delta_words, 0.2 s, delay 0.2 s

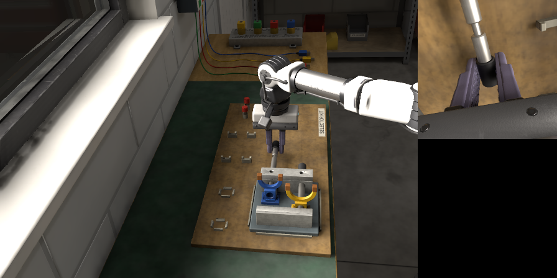R 107 737 995, -1 100 0, -98 -1 18, 19. Camera 782, -5 57 82, 100 9 0

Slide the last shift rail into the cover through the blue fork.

R left 11 near 55 tipnear 1 close 19
